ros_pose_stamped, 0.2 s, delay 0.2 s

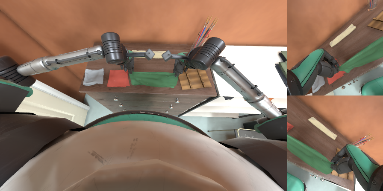R 375 -124 321, -7 -1 -100, 100 4 -7, 0, tips 14 34 125, 21 48 125, 4 49 126, -13 47 122, -28 49 110. L 366 101 320, -9 0 -100, -100 -4 9, 0, tips 15 -37 124, 21 -50 125, 4 -49 125, -13 -47 122, -28 -49 109. Base. Head 6 66. Camera 72 6 719, 38 4 -93, 10 -100 0
right_pose: {position: {x: 0.3755, y: -0.1244, z: 0.3207}, orientation: {x: -0.692, y: -0.721, z: 0.028, w: 0.025}}
right_gripper: {position: 0.0000}
right_thumb: {thumb_x: 0.0139, thumb_y: 0.0337, thumb_z: 0.1248}
right_index: {index_x: 0.0207, index_y: 0.0480, index_z: 0.1248}
right_middle: {middle_x: 0.0042, middle_y: 0.0488, middle_z: 0.1263}
right_ring: {ring_x: -0.0126, ring_y: 0.0475, ring_z: 0.1220}
right_little: {little_x: -0.0280, little_y: 0.0494, little_z: 0.1095}
left_pose: {position: {x: 0.3656, y: 0.1007, z: 0.3204}, orientation: {x: 0.719, y: -0.694, z: -0.033, w: 0.031}}
left_gripper: {position: 0.0000}
left_thumb: {thumb_x: 0.0146, thumb_y: -0.0373, thumb_z: 0.1245}
left_index: {index_x: 0.0213, index_y: -0.0500, index_z: 0.1255}
left_middle: {middle_x: 0.0042, middle_y: -0.0494, middle_z: 0.1249}
left_ring: {ring_x: -0.0125, ring_y: -0.0474, ring_z: 0.1220}
left_little: {little_x: -0.0278, little_y: -0.0490, little_z: 0.1091}
base: {forward: 0.0000, left: 0.0000, turn_left: 0.000}
head: {pan: 0.100, tilt: 1.151}

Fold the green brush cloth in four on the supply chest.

right_pose: {position: {x: 0.3755, y: -0.1246, z: 0.3208}, orientation: {x: -0.692, y: -0.721, z: 0.028, w: 0.025}}
right_gripper: {position: 0.0004}
right_thumb: {thumb_x: 0.0160, thumb_y: 0.0476, thumb_z: 0.1208}
right_index: {index_x: 0.0203, index_y: 0.0450, index_z: 0.1234}
right_middle: {middle_x: 0.0046, middle_y: 0.0442, middle_z: 0.1238}
right_ring: {ring_x: -0.0126, ring_y: 0.0474, ring_z: 0.1220}
right_little: {little_x: -0.0279, little_y: 0.0494, little_z: 0.1095}
left_pose: {position: {x: 0.3656, y: 0.1009, z: 0.3204}, orientation: {x: 0.719, y: -0.694, z: -0.033, w: 0.031}}
left_thumb: {thumb_x: 0.0157, thumb_y: -0.0478, thumb_z: 0.1214}
left_index: {index_x: 0.0204, index_y: -0.0423, index_z: 0.1230}
left_middle: {middle_x: 0.0042, middle_y: -0.0483, middle_z: 0.1244}
left_ring: {ring_x: -0.0125, ring_y: -0.0479, ring_z: 0.1220}
base: {forward: 0.0000, left: 0.0001, turn_left: 0.000}
